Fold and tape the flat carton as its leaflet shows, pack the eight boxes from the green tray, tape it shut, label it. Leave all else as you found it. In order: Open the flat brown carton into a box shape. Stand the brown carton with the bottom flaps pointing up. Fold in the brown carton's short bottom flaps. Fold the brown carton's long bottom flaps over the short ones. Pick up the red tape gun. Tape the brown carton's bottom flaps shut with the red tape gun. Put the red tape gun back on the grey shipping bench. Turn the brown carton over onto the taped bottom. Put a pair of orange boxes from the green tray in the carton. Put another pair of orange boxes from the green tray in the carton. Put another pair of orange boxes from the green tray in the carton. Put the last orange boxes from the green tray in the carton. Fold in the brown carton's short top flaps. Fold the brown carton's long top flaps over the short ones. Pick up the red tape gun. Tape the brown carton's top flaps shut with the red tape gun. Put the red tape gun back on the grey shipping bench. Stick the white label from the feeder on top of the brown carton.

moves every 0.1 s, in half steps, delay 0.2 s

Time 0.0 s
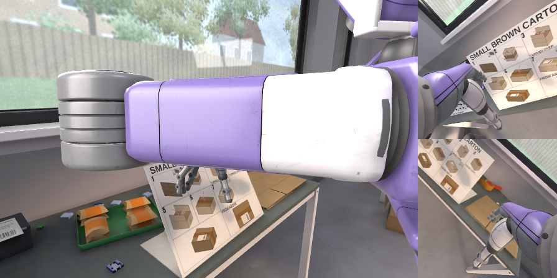C512 R618575466500600500412500548096t515488623i521606624m504606625r487607622e666549392 L504565384500600500588500452096t515512623i521394624m504394625r487393622e480511312

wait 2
B499498500
B499495501
B498493501
B498491502
B497489502
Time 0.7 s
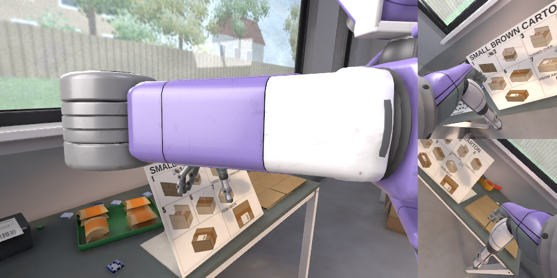C512 R619575467500600500412500548096t515488623i521606624m504606625r487607622e667549393 L505565385500600500588500453096t515512623i521394624m504394625r487393622e481511313

B496486502
B496484502
B495481503
B495480503
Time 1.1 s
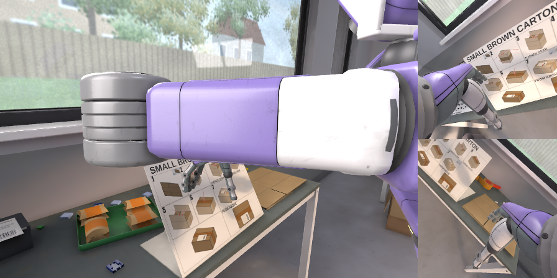C512 R622575471500600500412500547096t515488623i521606624m504606625r487607622e671549398 L509565388500600500588500453096t515512623i521394624m504394625r487393622e485511316

B494478504
B494476504
B493474504
B493472504
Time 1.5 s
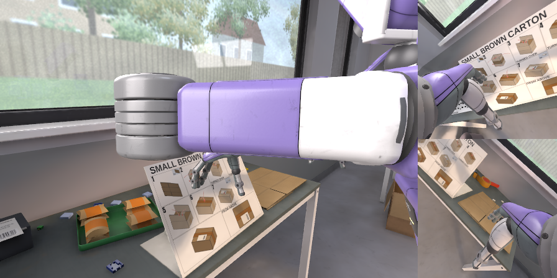C512 R626575478500600500411500546096t515488623i521606624m504606625r487607622e676549405 L514565394500600500589500454096t515512623i521394624m504394625r487393622e492511322

B492471505
B492469505
B491467505
B491466505
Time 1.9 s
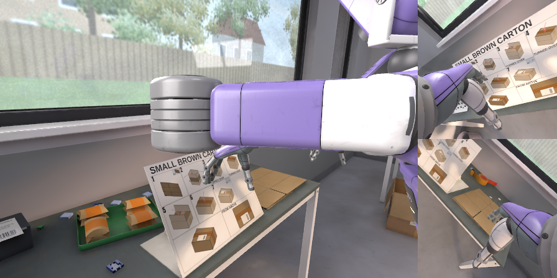C512 R633575488500600500411500545096t515488623i521606624m504606625r487607622e684549416 L522565402500600500589500455096t515512623i521394624m504394625r487393622e501511330

B491465506
B491463506
B490463506
B490461506
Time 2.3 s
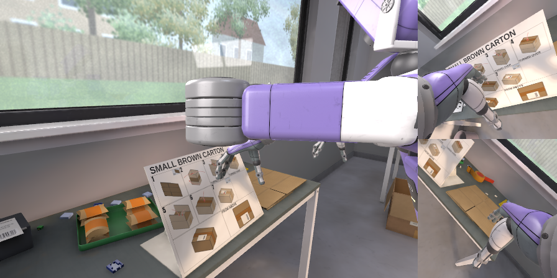C512 R641575500500600500410500544096t515488623i521606624m504606625r487607622e693549428 L531565413500600500590500457096t515512623i521394624m504394625r487393622e511511340

B490461506
B490459506
B489459507
B489458507
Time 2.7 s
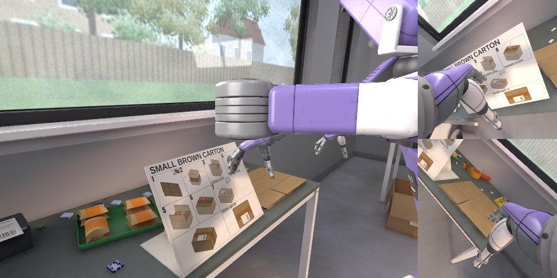C512 R649575513500600500409500542096t515488623i521606624m504606625r487607622e702549443 L541565424500600500591500458096t515512623i521394624m504394625r487393622e522511351

B489459507
B489458506
B489459506
B489457507
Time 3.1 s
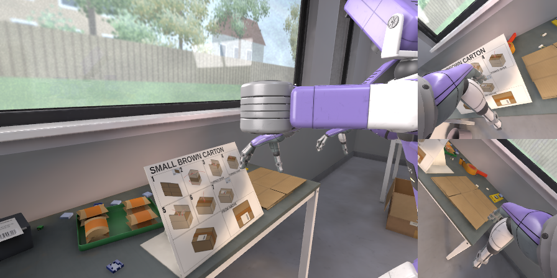C512 R658575528500600500408500540096t515488623i521606624m504606625r487607622e712549458 L552565436500600500592500460096t515512623i521394624m504394625r487393622e534511363

B489458507
B489458507
B489459506
B490459506
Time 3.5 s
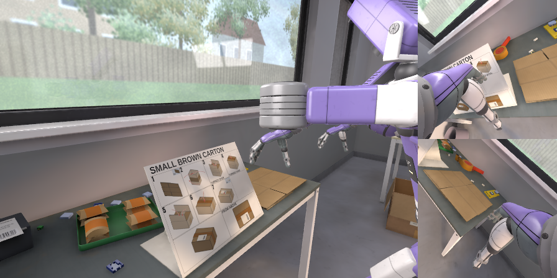C512 R667575542500600500408500538096t515488623i521606624m504606625r487607622e722549474 L562565449500600500592500462096t515512623i521394624m504394625r487393622e546511375

B490460506
B490461507
B490461506
B490462506
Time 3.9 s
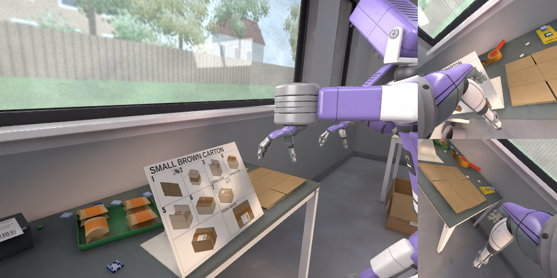C512 R674575556500600500407500537096t515488623i521606624m504606625r487607622e731549489 L572565461500600500593500464096t515512623i521394624m504394625r487393622e557511387

B490463506
B491465506
B491466505
B492468505
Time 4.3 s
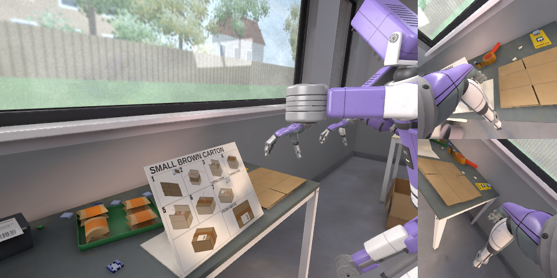C512 R681575570500600500406500535096t515488623i521606624m504606625r487607622e739549503 L581565473500600500594500465096t515512623i521394624m504394625r487393622e567511398

B492469505
B493472505
B493473504
B493475504
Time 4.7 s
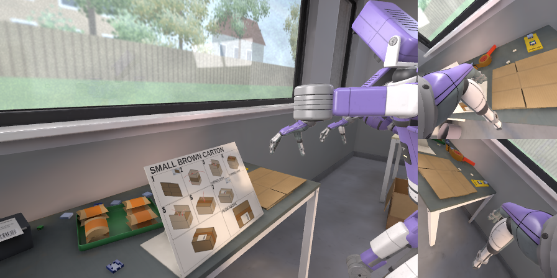C512 R687575581500600500406500534096t515488623i521606624m504606625r487607622e746549515 L588565482500600500594500467096t515512623i521394624m504394625r487393622e575511407

B493477504
B494479503
B495480503
B496482503
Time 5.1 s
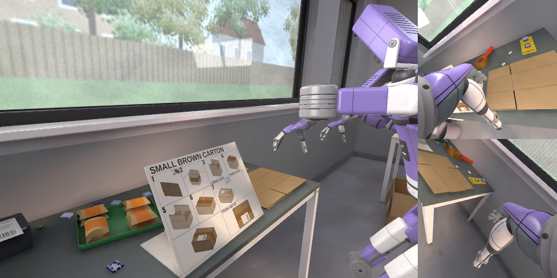C512 R691575589500600500405500533096t515488623i521606624m504606625r487607622e751549524 L593565490500600500595500468096t515512623i521394624m504394625r487393622e581511415

B496484503
B497487502
B497490501
B498492501
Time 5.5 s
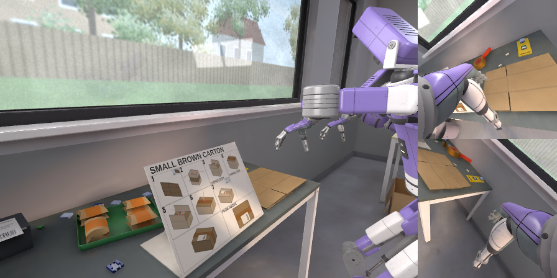C512 R694575595500600500405500532096t515488623i521606624m504606625r487607622e754549531 L597565495500600500595500468096t515512623i521394624m504394625r487393622e585511420

B498494501
B499496501
hold
hold
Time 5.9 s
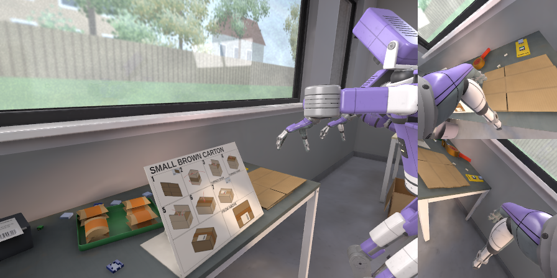C512 R695575598500600500405500532096t515488623i521606624m504606625r487607622e756549533 L598565497500600500595500469096t515512623i521394624m504394625r487393622e587511422

hold
hold
hold
R477506487499502502500t500505501i500495501m500495500r500495500 L491508501502502501500t500495501i500505501m500505500r500505500
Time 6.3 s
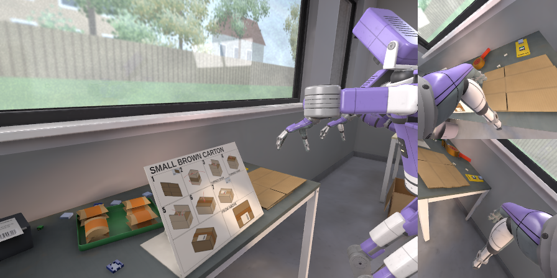C512 R695575597500600500405500532096t515488623i521606624m504606625r487607622e756549533 L598565497500600500595500469096t515512623i521394624m504394625r487393622e587511422

R453514472497506503500t500510501i500490501m500489500r500490500 L483518500503506499500t500490501i500510501m500511500r500511500
R429520456497510503500t500511501i500488501m500488500r500488500 L474530501505510498500t500489501i500512501m500512500r500512500
R417522448497510503500t500512500i500488500m500488500r500488500 L469534503507510498500t500487500i500512500m500512500r500512500
R408524443496510505500t500512500i500489500m500488500r500488500 L467536503507512498500t500488500i500511500m500512500r500512500
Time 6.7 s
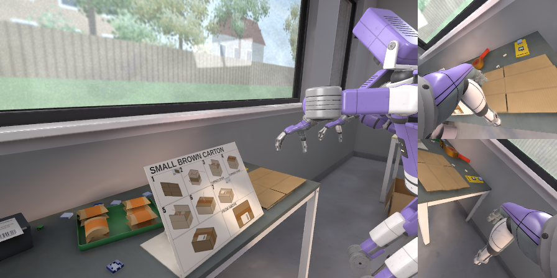C512 R687578592499600498406499535084t515497624i521596626m504597625r487597622e754552532 L595568497501600502594500465084t515503624i521404626m504403625r488403622e587513419

R406526442493512506500i500495500m500493500r500493500 L467536503507512498500t500492500i500505500m500507500r500507500
R408526444493512506500t500512500i500494500m500496500r500494500 L465536502507512498500t500489500i500506500m500504500r500506500
R408526444495510507500t500502500i500499500m500498500r500498500e459538506 L465536502507512498500t500498500i500502500m500502500r500502500
R409524445496510505500t500501500m500499500r500496500e452544503 L467536503507512498500t500498500i500501500m500501500r500504500
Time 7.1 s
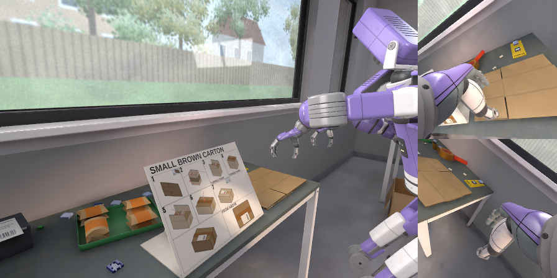C512 R667583580495600495410498543061t515510624i521586626m504586625r488586622e749558533 L588576498502600506590501457061t515491624i521414626m504414625r488414622e587518412

R410524443494512504500t501515498i500492499m500494499 L467536503508510496500t501484498i500509499m500507499
R408524444495512507500t500501500i500498500m500498500r500498500 L467534503508510496500t500499500i500502500m500502500r500502500
R408526444495512507500t500507500i500495500m500497500 L467536503507512498500t500494500i500505500m500503500e504514484
R408526443496510505500t499492500i500502500m500500501 L467536503507512498500t499508500i500497500m500499500e503510486
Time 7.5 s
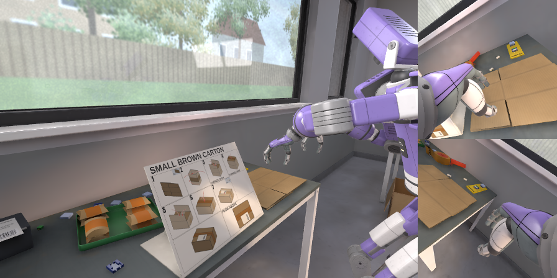C512 R648589568491599492414496550046t516520624i521580625m504582625r488582622e738567534 L581583499505599511586501450045t516480624i521421625m504419625r488418622e588521407

R408526443494510504500t500495500 L465536502507512498500
R408526444494510504500 L465534502507510498500t500506500
R409526445495512507500 L467536503507510498500
R411526446496512505500 L469536503507512498500
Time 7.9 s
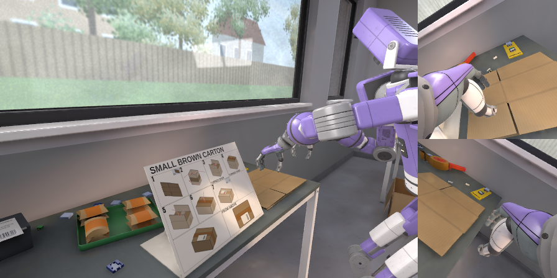C512 R628594556487599489418496557054t515513624i521581625m504582626r488582622e721577531 L574591500508599515582502442054t515487624i521418625m504418625r488418622e589524405

R410524443496510505500 L467534503507512498500
R410524443496510505500 L467536503507512498500
R411524446493510506500e431514479 L469536503507510498500
R422522452496510505500e447502510 L473530503505510498500
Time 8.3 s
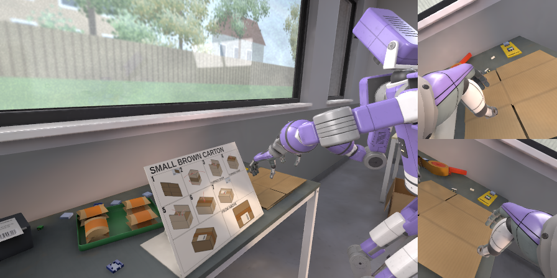C512 R609599545483598488423495564054t515512624i521582625m504582626r488582622e704584523 L567599500511598519576504436056t515489624i521418625m504418625r488418622e590527405

R441518463497508503500e459498513 L478522502504508500500
R468510482e478500502 L487510501
hold
R501500498499500502500
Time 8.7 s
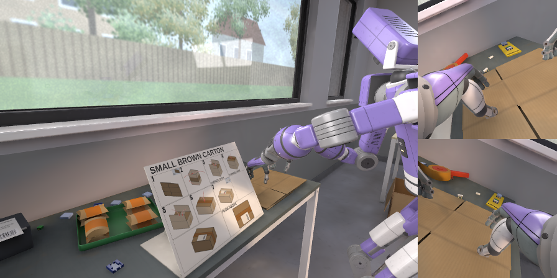C512 R596603537480597486427495568054t515512624i521582625m504582626r488582622e694584524 L563603501512597521573506432056t515489624i521418625m504418625r488418622e590528407

L500500500
hold
Le506516496
Le513538488
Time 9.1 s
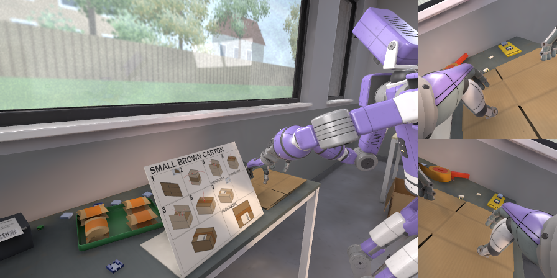C512 R596603537479597486427495568054t515512624i521582625m504582626r488582622e695584524 L562603501512597521573506432056t515489624i521418625m504418625r488418622e590528407

L500500500e518552485
Le522554487
Le525554490
Le527556495
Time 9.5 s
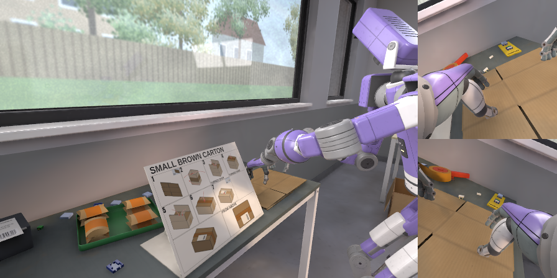C512 R596603536479597486427495568054t515512624i521582625m504582626r488582622e695584524 L563603501512597521573505432056t515489624i521418625m504418625r488418622e593538404

Le530556498
Le531554503
Le534554506
Le536554511
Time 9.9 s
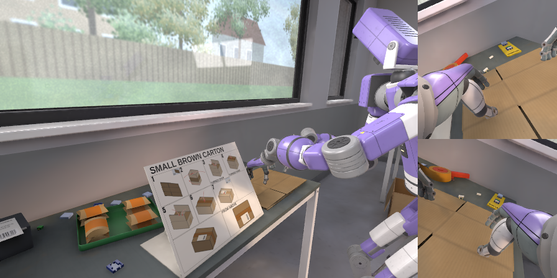C512 R596603537479597486427495568054t515512624i521582625m504582626r488582622e695584524 L562603501512597521573506432056t515489624i521418625m504418625r488418622e599549403

Le534548513
hold
L500500500500500500500
hold
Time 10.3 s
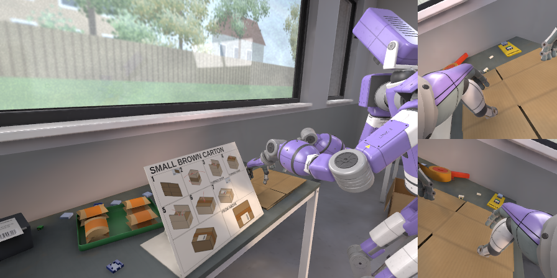C512 R596603537480597486427495568054t515512624i521582625m504582626r488582622e695584524 L563604501512597521573505432056t515489624i521418625m504418625r488418622e606558405

hold
R499516502 L499516502
R499532502 L499532502
R499546502 L501546503
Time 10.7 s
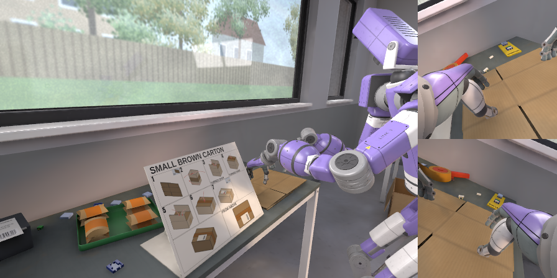C512 R596604537479597486427494568054t515512624i521582625m504582626r488582622e695584524 L562604501512597521573506432056t515489624i521418625m504418625r488418622e606558406

R499546502 L499548502
R499540502 L499540502
R501528503500498500500 L503528499500498500500
R507514505500492500500 L519512494500492500500
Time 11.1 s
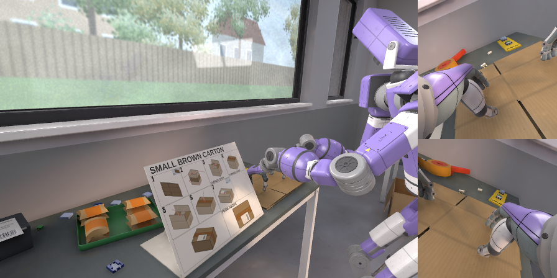C512 R596613537479597486427495568054t515512624i521582625m504582626r488582622e697585522 L562614501513597521573505432056t515489624i521418625m504418625r488418622e608561408

R516508508500484500500 L538508490500484500500
R520508510501480498500m500500499 L548508490500480500500
R520508510501480498500t498498500 L551508489500478500500
R519508511500480500500 L551508489500478500500
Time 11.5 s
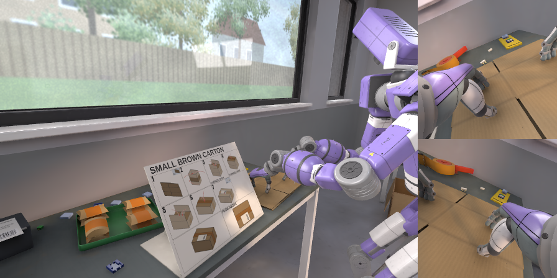C512 R598614538481597484421494561054t516513624i521582625m504582626r488582622e701583527 L568614500511597522579505439054t514487624i521418625m504418625r488418622e612565405

R519508511500478500500 L551508489500478500500
R520508510500478500500 L550508491500478500500t502503501
R518508509500480500500t497497501 L550508493500478500500t502504501
R519508507500480500500 L551508493500480500500
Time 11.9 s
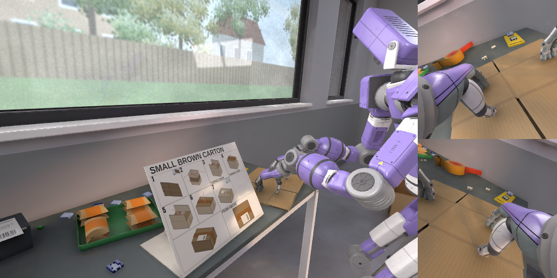C512 R602614540483597481413494548054t516513624i521582625m504582625r488583622e705580535 L578614498507597524587505452053t514486624i521418625m504418625r488418622e620571403

R519508507500478500500t497496501 L552508492500480500500
R519508507500478500500 L550508493500478500500t502504500
R516504508500480500500 L547504494500480500500
R513486511t498496500 L529484490499488502500t501504500e519508494
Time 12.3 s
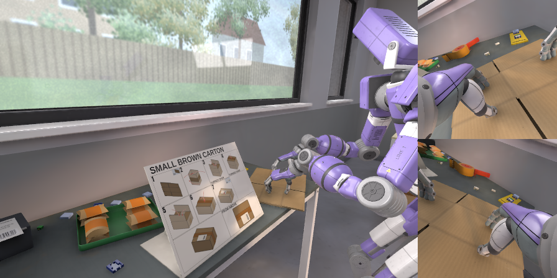C512 R605614542487597479406495535054t515513625i521582625m504582625r488582622e709576543 L588614496504597524594505465054t515487625i521418625m504418625r488418622e629576403

R510466519500496500500 L507462481499494502500e497494486
R513456535503498499500t500500499 L492456463497498501500t499500500e485486471
R522468551503500497500t501502499 L489468445494500500500t499498500e487482459
R533482568506500496500 L487482427487500500500e490478445
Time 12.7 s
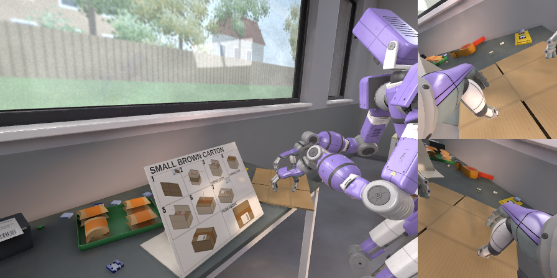C512 R608608546489597479405495530057t513509625i521582625m504582625r488582622e711571550 L591608492502597524595505470058t516491625i521418625m504418625r488418622e630576400

R538492580507500494500 L485490413485500501500e491474437
R540496587507500492500 L485494407483500500500e493472431
R539496585507500492500t501500500 L485494409484500498500e495468432
R534494570507500494500 L487494425487500500500e497470445
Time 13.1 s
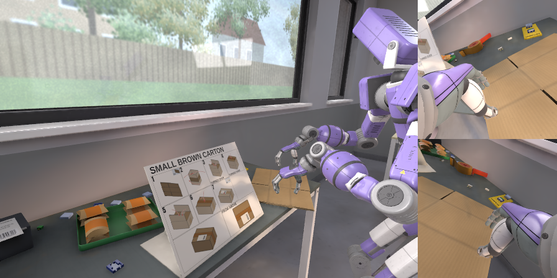C512 R616606562493598483405498530055t514511624i521582625m504582625r488582622e717563558 L588606474502599514595503470056t515489625i521418625m504418625r488418622e629571387

R526496557506500496500 L490498441489500500500e500474455
R514500531 L495500468
L498500489
hold
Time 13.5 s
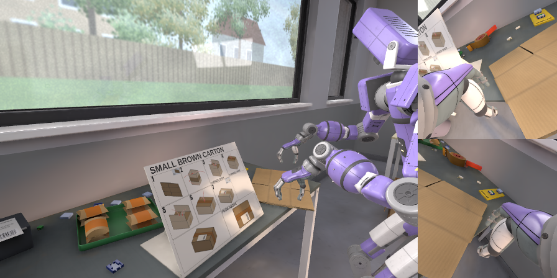C512 R621605574495599487404499530055t515511624i521582625m504582625r488582622e720557562 L586605461502600507595500470056t515489625i521418625m504418625r488418622e629566378

hold
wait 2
R500516496 L502516505
R499534491 L504534512
R497552484 L506552517
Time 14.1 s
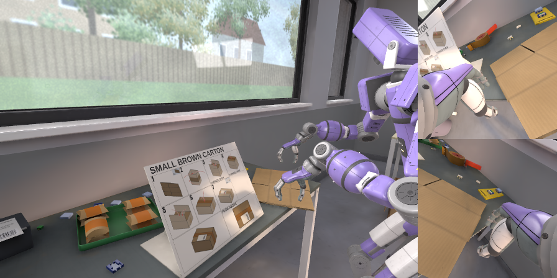C512 R621605574495599487404500530055t515511624i521582625m504582625r488582622e720557562 L586605461502600507595500470056t515489625i521418625m504418625r488418622e629566378

R495556483 L506556519
R496544482 L506542517
R495522483 L506524517
R496502488 L504508512
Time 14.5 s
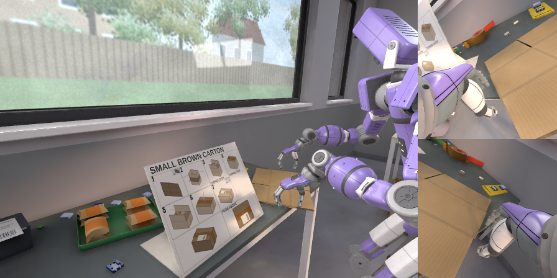C512 R620615571496599487405500530055t515511624i521582625m504582625r488582622e719562557 L587616465502600507595500470056t515489625i521418625m504418625r488418622e632570382

R498488489 L503502510
R497474490 L504500508503500499500
R498464493 L504500506505500498500
R496456492 L502500505
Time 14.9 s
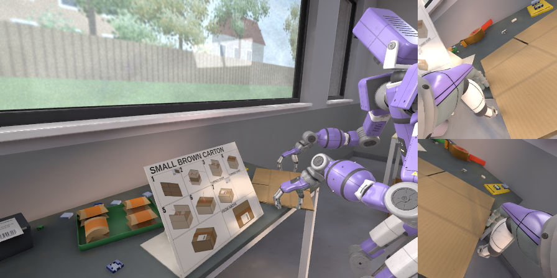C512 R620615569496599487405500530055t515511624i519582625m504582625r488582622e719563557 L588617467502600507595500470056t515489625i519419625m504418625r488418622e632571383

R499456491 L502500507505502498500
R497454490i503500501 L503500510505502498500i503500501
R496452488 L505500510507502498500i503499501
R495450485 L506500513508504496500
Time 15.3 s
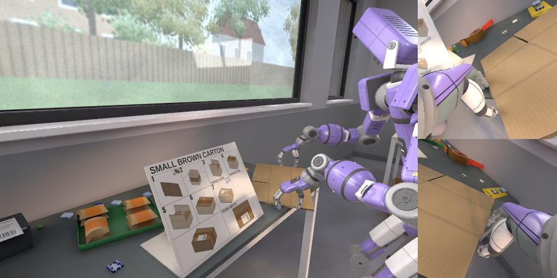C512 R620607568495599487405499531055t515511624i519582625m504582625r488582622e719560559 L588617467503600509596500471056t515489625i518419625m504418625r488418622e633571383

R496448482501498498500i504500500 L507498515510504497500i504499501
R494448476506498496500 L508496518515508495500
R492444469513496494500 L509494521520514492500
R489442462517496494500 L510492529528518489500t500496500i505501500e491484479
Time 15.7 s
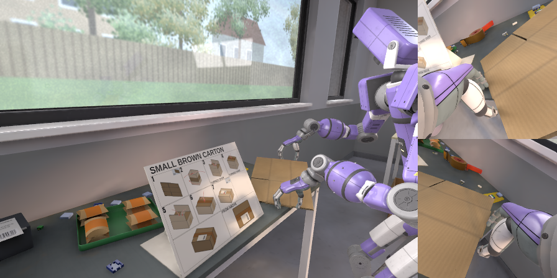C512 R619596567496599489405500532056t515511624i518582625m504582625r488582622e718557563 L588617468504599514596500471056t515489625i517418626m504418625r488418622e634571382

R490442453518494492500i506498500 L512490536533522487500t500491499i505504499m500502500e487482478
R488450446515494493500i508497501 L516490544540526485500t500485498i505508499m500504500e484480479
R486464439509492493500i510496501 L519488552546532481500t500503500i505500500m501500501r500498501
R485478432502490494500t504500501m501499501 L522488561550538474500i507499501r500496502
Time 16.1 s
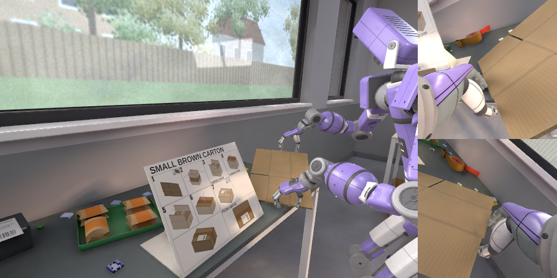C512 R618582564500600505406498533057t513512624i515584625m503583625r488582622e711555567 L588617470512595527593499464050t515483624i513418625m503419625r488420620e632567376

R485484454503494497500t502503500i504499500 L506492543543536475500i505497501
R489496462499496497500t500500501i501500500 L502494529539528476500i505497500
R491502467494496498500t500499500i500501500 L500496523534520478500i505498500
R490504469489498500500 L500496523532514478500i505498500e477494517
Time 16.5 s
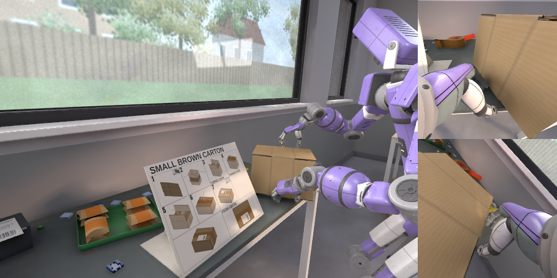C512 R615577553502600509405499531054t515513624i523581625m504582626r488582622e702558566 L591614480535580549582499443054t515487624i519419626m504418626r488418622e623561375

R491512467479498505500i499500500 L503496527536508473500i504498500e514532531
R489522466466498511500 L509496529539504470500
R491532467457498514500 L509498522536502471500
R491540471451500516500 L505498515530500477500
